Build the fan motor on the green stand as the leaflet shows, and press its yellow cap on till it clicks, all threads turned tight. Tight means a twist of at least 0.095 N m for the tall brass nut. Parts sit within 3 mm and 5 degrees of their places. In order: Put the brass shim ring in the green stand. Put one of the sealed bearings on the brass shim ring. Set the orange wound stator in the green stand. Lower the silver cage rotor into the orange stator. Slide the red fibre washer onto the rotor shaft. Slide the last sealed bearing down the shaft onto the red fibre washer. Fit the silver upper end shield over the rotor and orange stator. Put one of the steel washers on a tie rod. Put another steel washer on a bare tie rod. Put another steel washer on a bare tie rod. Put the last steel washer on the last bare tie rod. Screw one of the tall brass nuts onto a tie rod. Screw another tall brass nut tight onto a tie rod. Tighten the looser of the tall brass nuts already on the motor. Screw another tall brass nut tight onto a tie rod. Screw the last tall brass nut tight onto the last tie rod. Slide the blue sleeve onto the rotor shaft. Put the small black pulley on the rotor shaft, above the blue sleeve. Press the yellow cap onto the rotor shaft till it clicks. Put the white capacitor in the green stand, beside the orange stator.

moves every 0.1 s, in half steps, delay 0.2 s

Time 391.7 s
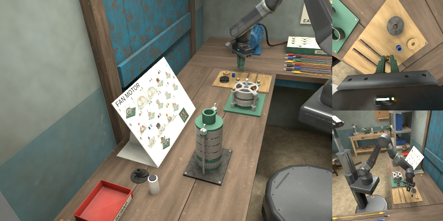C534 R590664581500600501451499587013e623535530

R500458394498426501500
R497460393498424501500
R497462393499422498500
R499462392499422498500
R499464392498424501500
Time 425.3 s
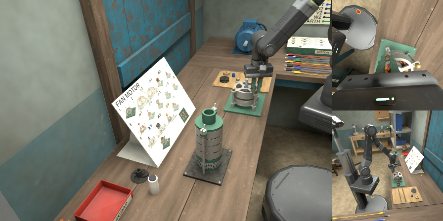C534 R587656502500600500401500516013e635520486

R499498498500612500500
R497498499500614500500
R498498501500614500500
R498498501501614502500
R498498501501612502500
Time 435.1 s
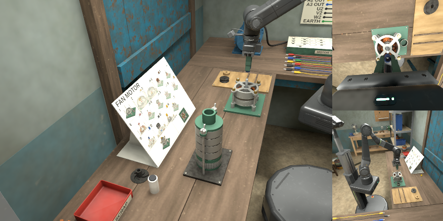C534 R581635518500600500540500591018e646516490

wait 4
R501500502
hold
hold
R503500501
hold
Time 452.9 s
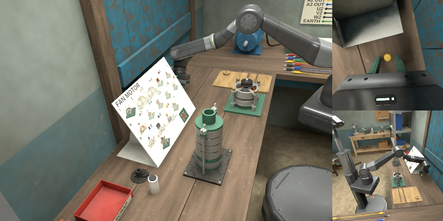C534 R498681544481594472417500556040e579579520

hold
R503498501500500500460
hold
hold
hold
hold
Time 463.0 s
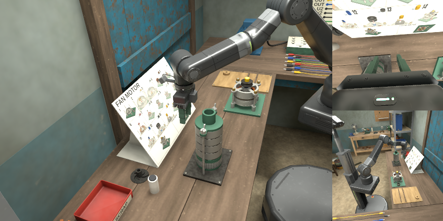C534 R504650452499600501540499592052e591554461

R487500487
R495500496
hold
hold
hold
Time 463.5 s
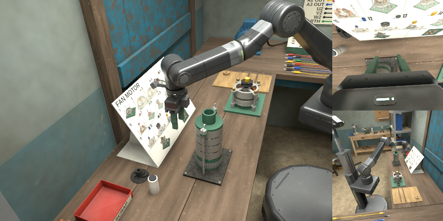C534 R498651447500600500540500592052e586563458

hold
hold
R504496500
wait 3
B499503500
B496512500
B491525500
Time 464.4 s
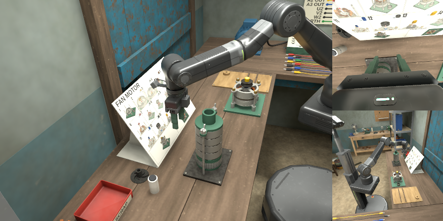C534 R499651447500600500540500592052e586563458

B486538500
B483548501
R502498499 B481554501
B479558501
B479559500
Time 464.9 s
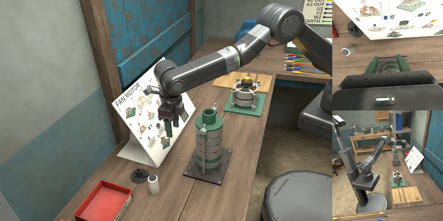C534 R492651432500600500540500592052e579563444

B480556500
B482550500
B485542501
B489532501
B493519500
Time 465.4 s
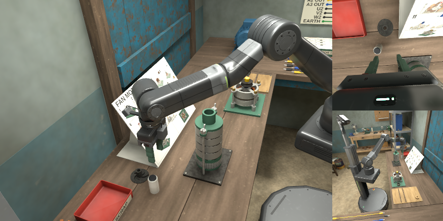C534 R477651403500600500540500592052e565563415

hold
hold
hold
hold
hold
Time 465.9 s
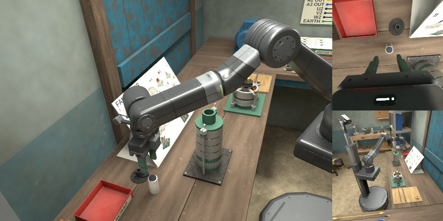C534 R473651395500600500540500592052e561562406

hold
hold
R504508502
R505520504
R506532506
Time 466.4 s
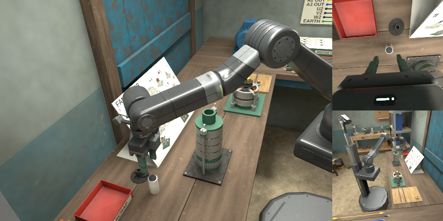C534 R473651395500600500540500592052e561563406

R506536506
R506530506
R504520502
hold
R503502501
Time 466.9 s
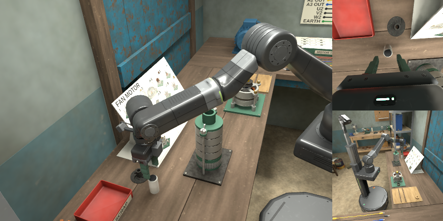C534 R474660396500600500540500592052e559565406

hold
hold
R503512501
R503528501
R503542501
R503544501
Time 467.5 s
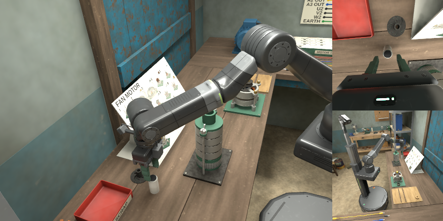C534 R474663396500600500540500592052e559565406

R503536501
R503524501
hold
hold
R503498501500502500460
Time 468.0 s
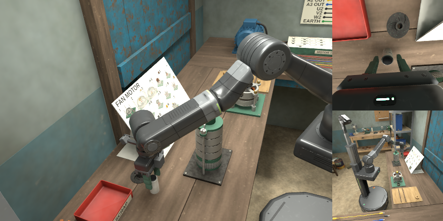C534 R474672396500600500540500592052e556570405

R503498501500502500460
R501498502500500500460
hold
R502498499500500500460
hold
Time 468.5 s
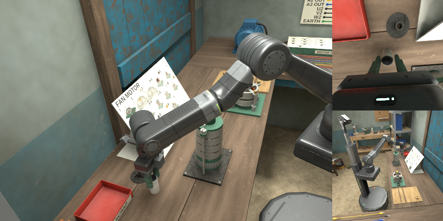C534 R474672396500600500541500591040e556570405

hold
R503498501
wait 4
R503482501
R503462501
R504432502
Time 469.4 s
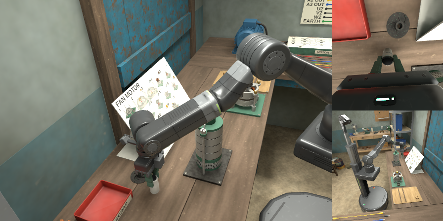C534 R474672396500600500541500591031e556570405

R506412506
R510402513500498500500
R516402518500496500500
R523406526500494500500
R529412531500494500500
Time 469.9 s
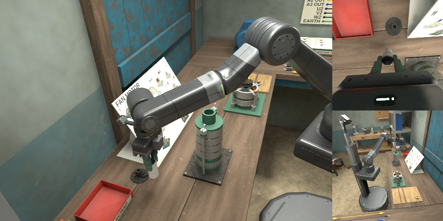C534 R475654397500600500540500592031e561561408

R536420539500492500500
R541424547500490500500
R549430557502488499500
R553438563502486499500
R559446569500482500500
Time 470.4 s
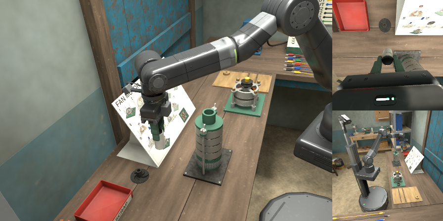C534 R484630408500600499533501595031e572546414

R564450576500478500500
R569456582500476500500
R571464583502474499500
R572472585502472499500
R573478587500470500500
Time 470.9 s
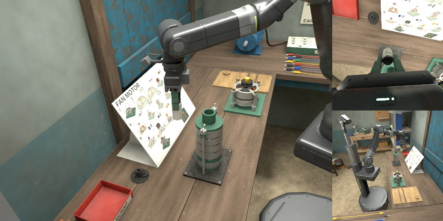C534 R500617428500600499514501599031e587531425

R574484588500468500500
R574486588502468499500
R573490587502468499500
R573494587502466499500
R574498588500466500500
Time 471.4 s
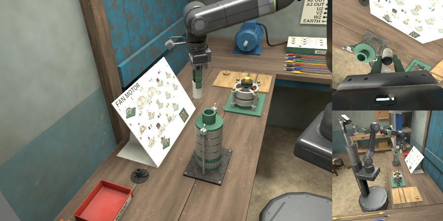C534 R519612452500600500485500599031e603522434

R574500588500466500500
R574502588502464499500
R574504588502464499500
R573506587500466500500
R573508587500468500500
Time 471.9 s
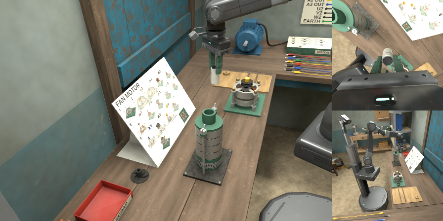C534 R539613476500600500454500589031e616518441

R573512587502468499500
R573516587502468499500
R571520588503470501500
R572524585502470499500
R569528584502472499500
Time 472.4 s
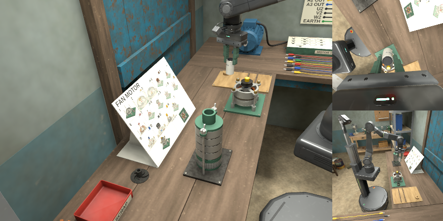C534 R558616499500600499430500571031e622516447

R568534583500474500500
R567542581500476500500
R564548576502480499500
R557554568502484499500
R550558561502486499500
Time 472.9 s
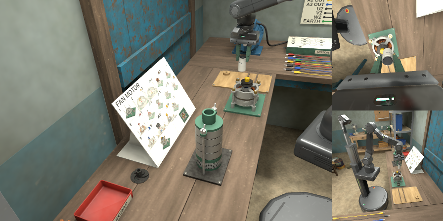C534 R576626521500600499415500552031e622518456

R542564552502488499500
R536570543503490501500
R529576531501494502500
R522580524500496500500
R514576515
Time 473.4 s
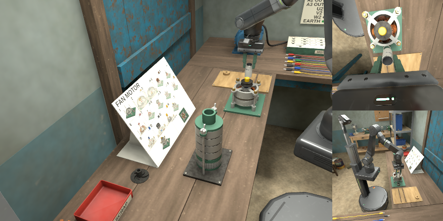C534 R587641535500600500409500542031e618523471

R507566507
R503548501
R503532498
R502514496
hold
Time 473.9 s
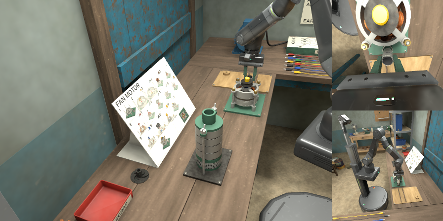C534 R590661539500600500409500541031e612531483

R499498498
hold
hold
hold
hold
R501498497
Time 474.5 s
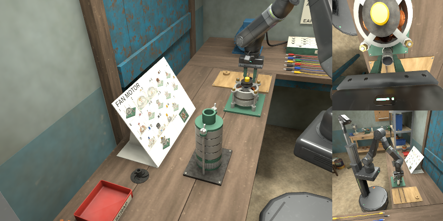C534 R590662539500600500409500541031e611532484

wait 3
R499504498
R499510498
R502512499
R502512499
R502520499
R501526497
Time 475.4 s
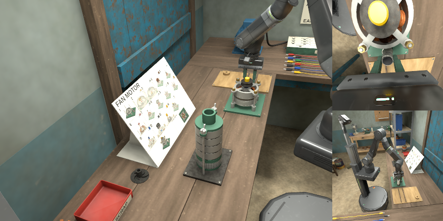C534 R590664539500600500409500541031e610533485

R501522497
R501514497
R502506499
hold
hold
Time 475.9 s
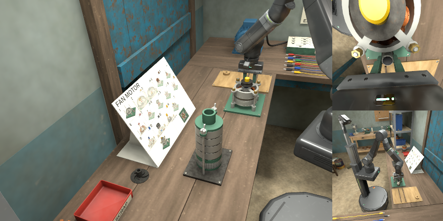C534 R590670539500600500409500541032e608536488

R500502500500498500512
hold
hold
hold
R501488497
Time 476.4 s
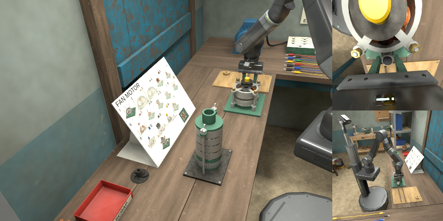C534 R590670539500600500408500540039e608536488

R501472497
R501450497
R502424499
R503402498
R507392496
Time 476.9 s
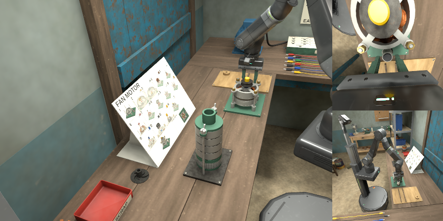C534 R590662539500600500408500540043e610533485

R518396491
R536408482
R549426477
R551444476
R541462479
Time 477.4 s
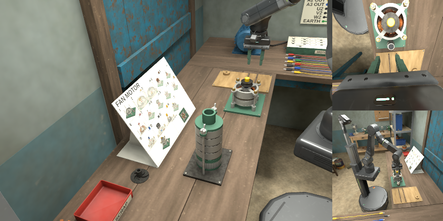C534 R596636537500600500408500540043e622522470

R530476484
R518486491
R508494495
hold
hold
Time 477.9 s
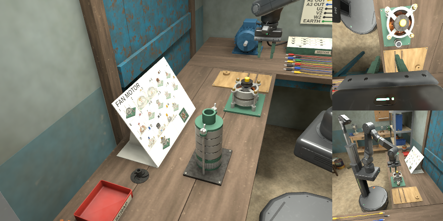C534 R604628533500600500408500540043e630518461

hold
hold
hold
hold
hold
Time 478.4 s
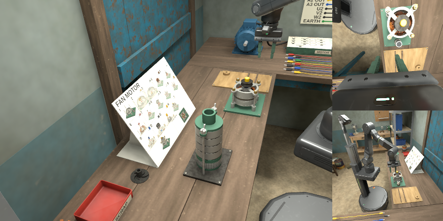C534 R604628533500600500408500540043e630517461

hold
hold
hold
hold
hold
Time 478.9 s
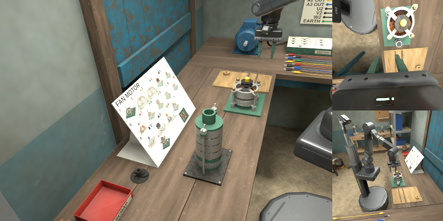C534 R604628533500600500408500540043e630517461

done
